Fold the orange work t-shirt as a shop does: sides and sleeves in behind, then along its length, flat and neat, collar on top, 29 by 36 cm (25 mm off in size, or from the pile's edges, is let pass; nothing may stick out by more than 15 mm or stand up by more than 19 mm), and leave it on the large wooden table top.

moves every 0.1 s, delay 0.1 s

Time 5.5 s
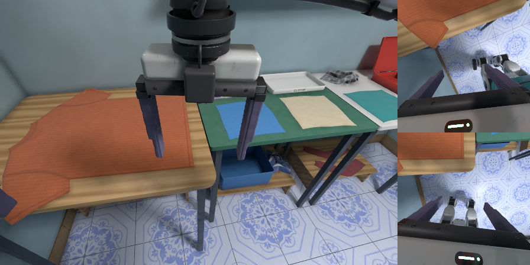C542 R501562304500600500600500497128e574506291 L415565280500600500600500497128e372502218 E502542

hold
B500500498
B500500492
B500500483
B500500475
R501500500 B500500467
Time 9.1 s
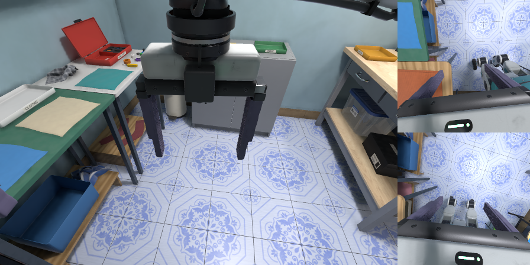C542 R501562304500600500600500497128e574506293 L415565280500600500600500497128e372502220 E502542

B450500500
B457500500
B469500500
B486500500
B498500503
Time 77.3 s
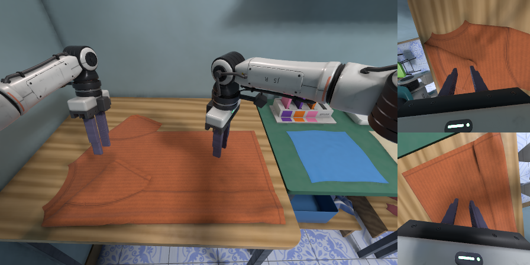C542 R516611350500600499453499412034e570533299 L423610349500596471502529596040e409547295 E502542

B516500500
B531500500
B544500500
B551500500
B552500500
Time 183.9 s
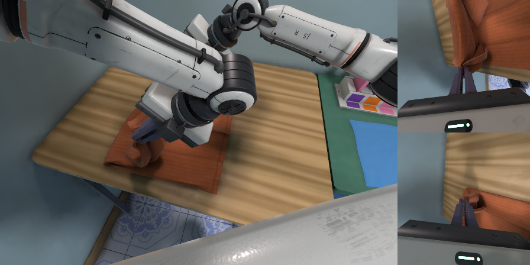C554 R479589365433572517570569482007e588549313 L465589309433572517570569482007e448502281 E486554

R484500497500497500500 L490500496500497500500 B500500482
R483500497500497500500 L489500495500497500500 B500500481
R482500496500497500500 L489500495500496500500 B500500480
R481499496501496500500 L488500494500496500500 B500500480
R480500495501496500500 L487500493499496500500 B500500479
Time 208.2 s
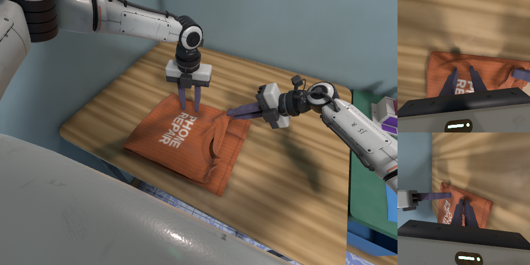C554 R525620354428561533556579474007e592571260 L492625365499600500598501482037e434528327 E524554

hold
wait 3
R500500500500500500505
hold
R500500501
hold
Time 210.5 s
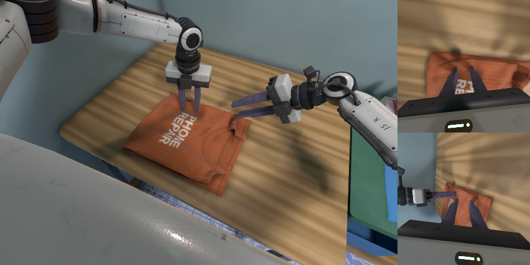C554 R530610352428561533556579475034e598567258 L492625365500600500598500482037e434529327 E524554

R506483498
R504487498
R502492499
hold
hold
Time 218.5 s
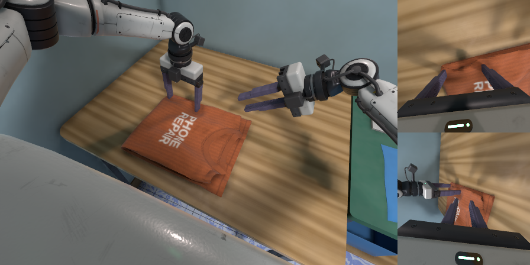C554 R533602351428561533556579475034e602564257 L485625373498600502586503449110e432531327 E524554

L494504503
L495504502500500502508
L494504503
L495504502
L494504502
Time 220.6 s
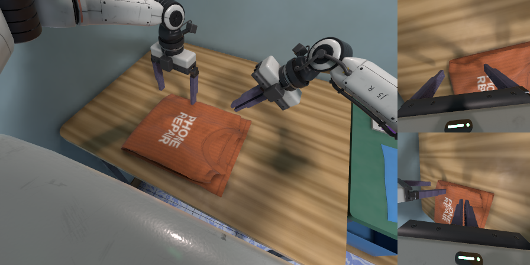C554 R527607351447581524574558466006e594554266 L480617374499600501587502451114e426528326 E524554

R495509500495500489500 L488495498500498500460
R495509500496500490500 L487497498500498500460
R495510500496500491500 L488499499500497500460e491496497
R495510500496500493500 L490501499
R497510499497500494500 L491502498500498500500
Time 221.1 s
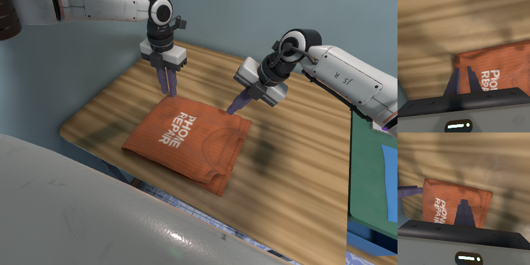C554 R524612351464592516583540462000e583549273 L473614373499600501589501455013e420526324 E524554

R498510499498500494500 L491503498500498501500
R497509500498500494500 L492503498500498501500
R498508500498500495500 L493504499
R499507500498500496500 L494504499500499500500
R499506500499500497500 L496503499
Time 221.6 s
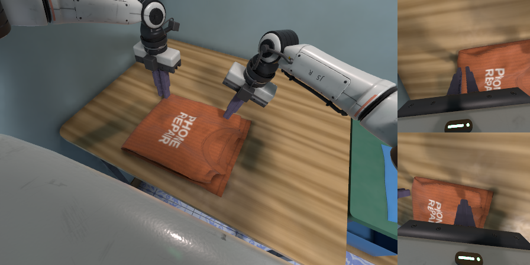C554 R523618350475596511587528460000e574548276 L468616372498600501591502458013e416526323 E524554

L498502499
hold
hold
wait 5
R500501499 L500502500
R500502499 L500504500
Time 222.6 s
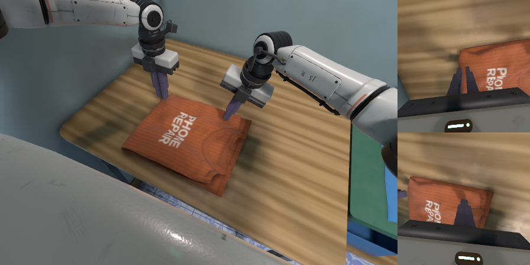C554 R522619350476597511588526460000e573548277 L468617372498600501591502458013e416527322 E524554

R500503500 L501507500
R500504500 L501508500500500499500
R500505500 L501509500
R501505499 L501510500499499499500
R501505499 L501511499
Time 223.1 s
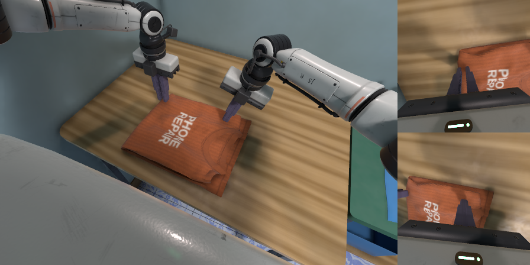C554 R523621350476597511588526460000e573549276 L468620372499600501591501458013e416528323 E524554

R501505500 L501511499
R500505500 L501510500
R500504500 L501509500
R500503500 L501507500
R500502500 L500506500500500499500
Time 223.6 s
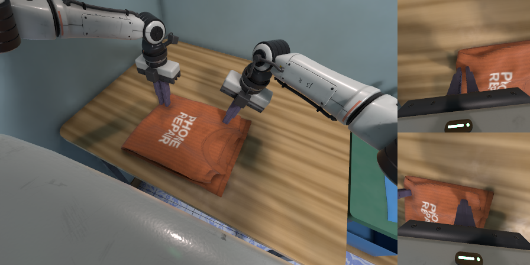C554 R523624350476597511588526460000e573551276 L468626372500600500591500459013e418531324 E524554

R500502500
L500505499
hold
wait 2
R501501501
R501502501
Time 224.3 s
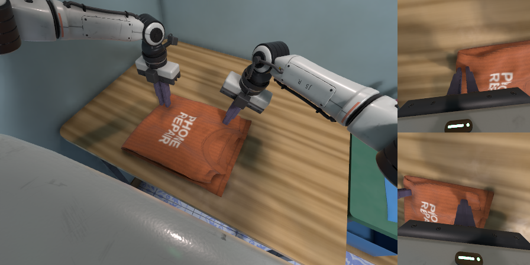C554 R523624350476597511588526460000e573551276 L468626372501600500591499459013e417532324 E524554

hold
hold
R500502500
R501502500
R503503499
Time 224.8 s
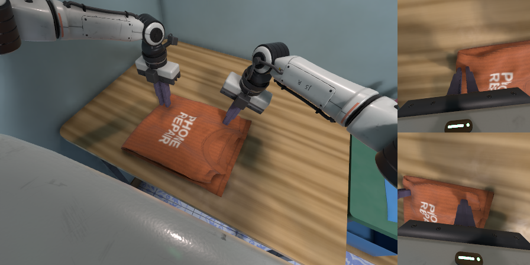C554 R523625350476597511588526460000e573551276 L468626372501600500591499459013e417532324 E524554

R505502498
R506502498
R506502498
R506503498
R505504497
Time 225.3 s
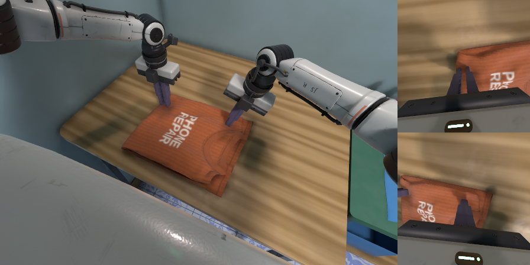C554 R526625349476596511588526460000e576552275 L468626372501600500591499459013e417532324 E524554

R505504497
R507503498
R507503498
R507503497
R507503497
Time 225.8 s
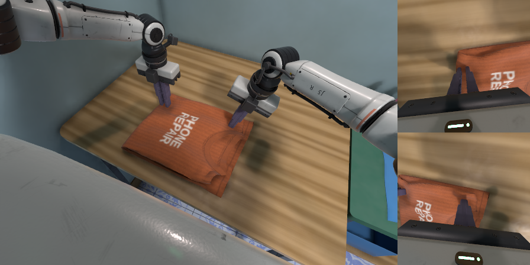C554 R528626348476596511588527460000e579552274 L469626372501600500591499459013e417532324 E524554

R506503497
R506503497
R506504498
R507503498
R506503498
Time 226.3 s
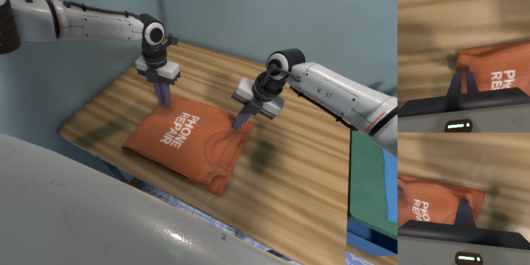C554 R531626346476596511588527460000e582552273 L469626372501600500591499459013e417532324 E524554

hold
hold
hold
hold
R502504500 L500500500
R502505500 L500495500499501500500e501494500
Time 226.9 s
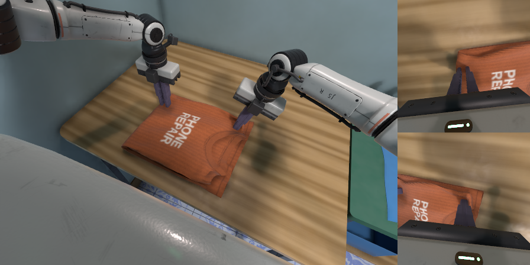C554 R532626346476596511588527460000e583552273 L469626372501600500591499459013e417532324 E524554

R502505499 L500490500
R502506499 L501486500
L502484499499500499500
L503484500499500498487
L505488500498500498500
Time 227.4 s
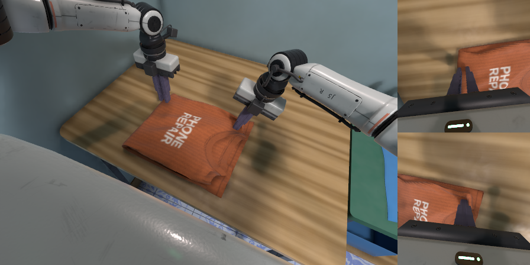C554 R532626346476596511588527460000e583552273 L469618371503600499591497458013e416528323 E524554

L507492499498500497500
L512493497497500495500
L516494496497499494500
L521495495497499494500
L524496493497499494500
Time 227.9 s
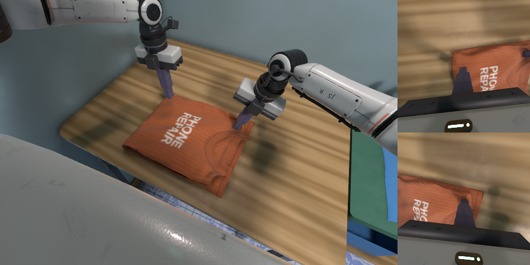C554 R532626346476596511588527460000e583552273 L475614370510599495591488459000e416528323 E524554

L527497493497499494500
L528498493497499494500e509501503
L527499493496498494500e510500503
L525500494497499494500
L526501494497499494500
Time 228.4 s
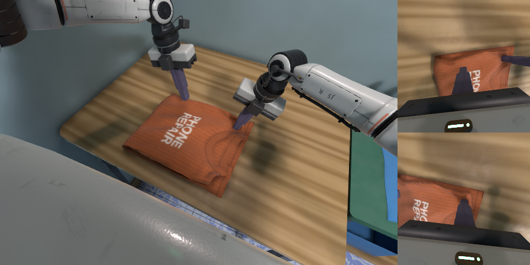C554 R532626346476596511588527460000e583552273 L490613366522597489590476463000e421529325 E524554

L527503493497499495500
L527505494497500495500
L525505495498500495500
L520506495498499495500
L516507496498499495500
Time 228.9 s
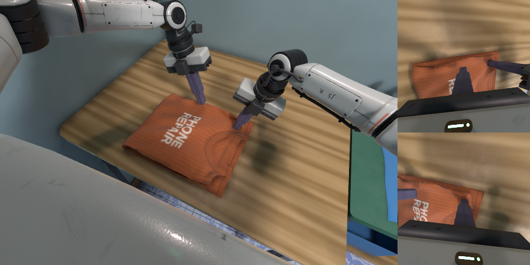C554 R532626346476596511588527460000e583552273 L505615362532593484587464465000e427534326 E524554

L512507498498500496500
L507508498498500497500
L504510499
L502513500e503502500
L501514500e503502500
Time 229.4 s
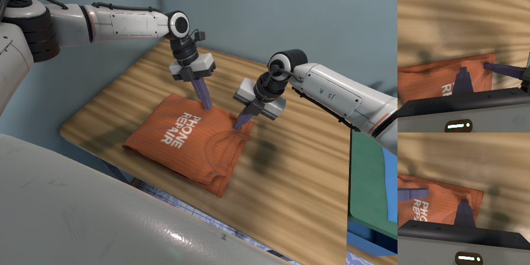C554 R532626346476596511588527460000e583552273 L509619361536591482585460466000e429537327 E524554

L501512500
L500508500
hold
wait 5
L500502501
hold
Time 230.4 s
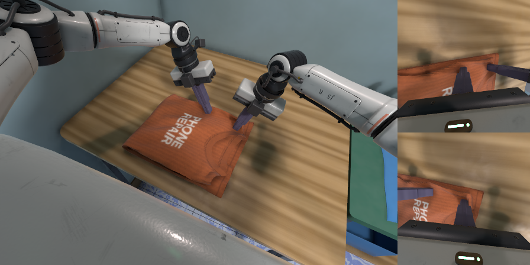C554 R532627346476596511588527460000e583553273 L509624361536591482585460466000e430539327 E524554

L501502500
L499502501
L497503502
L495503503
L493502503
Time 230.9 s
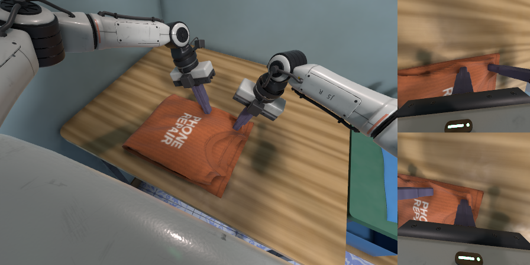C554 R532627346476596511588527460000e583553273 L508625361536591482585460466000e430540327 E524554

L491502503
L490502504
L490502505
L488502506
L487503506
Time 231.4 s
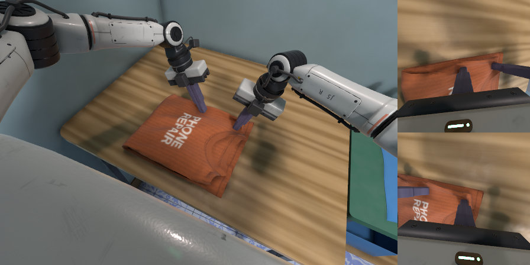C554 R531627346476596511588527460000e583553273 L503625363537591482585459466000e426540326 E524554

L485503506
L484503506
L483503507
L483504508
L483504507
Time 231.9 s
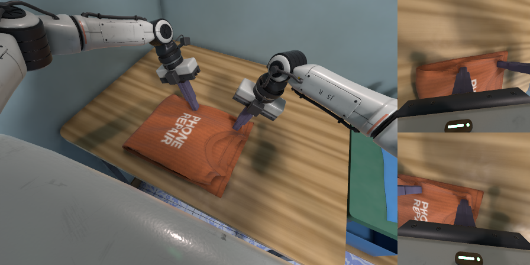C554 R531627346476596511588527460000e583553273 L496625366537591482585459466000e423541325 E524554

L481503507
L482503507
L482503508
L483503507
L484503507
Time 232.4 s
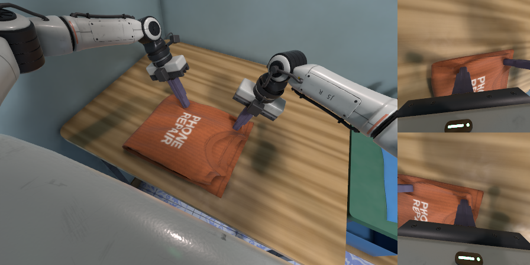C554 R531627346476596511588527460000e583553273 L488625370537591482585459466000e420541324 E524554

L485503506
L485503506
L486503506
L488502506
L488503506
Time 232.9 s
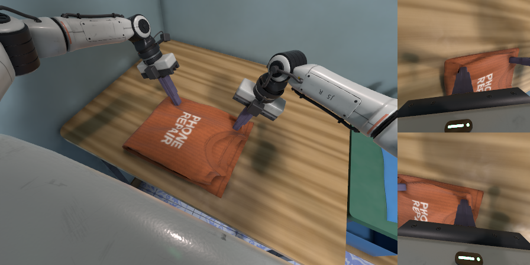C554 R531627346476596511588527460000e583553273 L480625372537591482585459466000e418542323 E524554

L489503505
L490502504
L492503503
L494503503
L495503503
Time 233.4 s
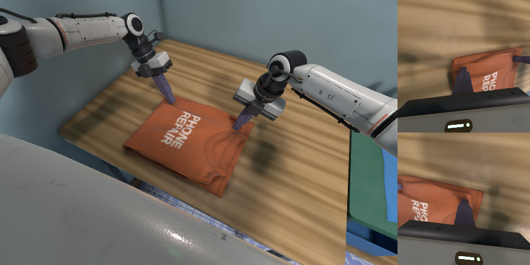C554 R531627346476596511588527460000e583553273 L475626374537591482585459466000e417543323 E524554

hold
hold
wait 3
L499501504
L499499507500499501500
L499496510
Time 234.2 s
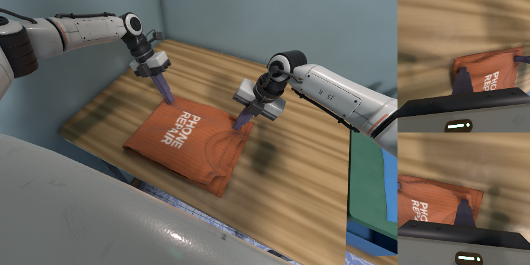C554 R531627346476596511588527460000e583553273 L474626375537591482585459466000e417543323 E524554

L499493511
R502501499 L498489511501500500500
R502496499 L497486510501500501500
R501491500 L497485504502501502500
R500485500 L497484497503501504500
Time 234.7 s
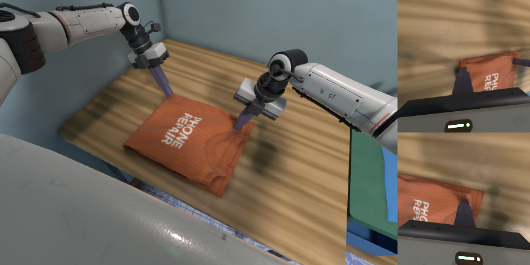C554 R532626346476597511588526460000e583552272 L472621380536592483586460467000e420541324 E524554

R499483499 L494484492503501505500
R496483497 L493485488503502505500
R491483491499500499500 L492488485503503505500
R486483486 L491491483502502505500
R484487483499501500500 L491495482502501505500
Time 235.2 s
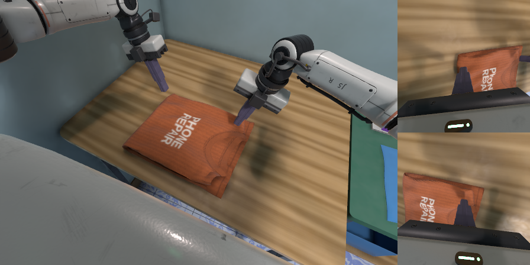C554 R529616343477597510588525460000e585547273 L469612375526596488588471461000e409534320 E524554

R483492481499502500500 L491498482502501505500e485492491
R483496481499502500500 L490500481502501505500e484493491
R483498481499503501500 L490500479502500505500e484493490
R483499480499504501500 L490500478502500505500
R484499480498504500500 L490500477502500505500
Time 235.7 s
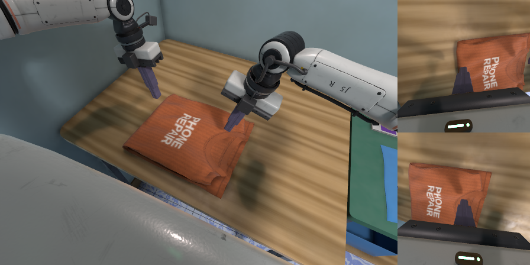C554 R521613334477597510586525456000e588546272 L464611365518598492589481460000e402531316 E524554

R484499480498504500500 L489500478502500505500
R483499480499504501500 L489501478502500505500
R483500480499504501500 L490501479501500505500
R483500480499503501500 L491501481501501505500
R484501481499502500500 L492502482501501504500
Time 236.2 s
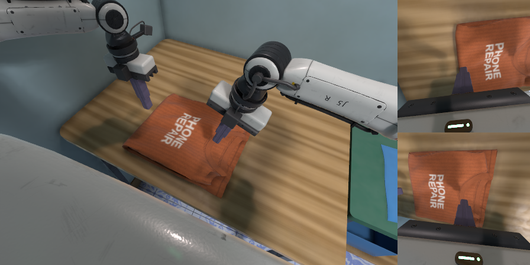C554 R512612322478597510582524449000e588546272 L458611353508600497591491459000e394530310 E524554

R485503482 L493504483501501503500
R485504483 L493505485501501503500
R486505484 L493506486501501502500
R488506486 L494505488501501502500
R490506487 L495504489500501502500
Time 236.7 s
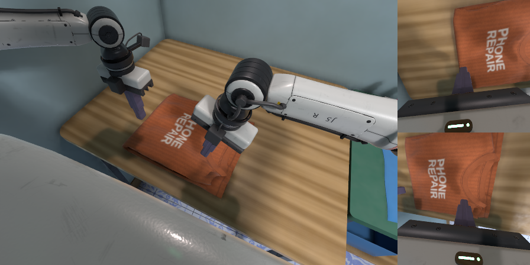C554 R504613313478597510581524447000e586547272 L454613344502600499590498457000e390530306 E524554

R492505490 L496504491500501502500
R493504493 L497504493
R496502495
hold
L500500500
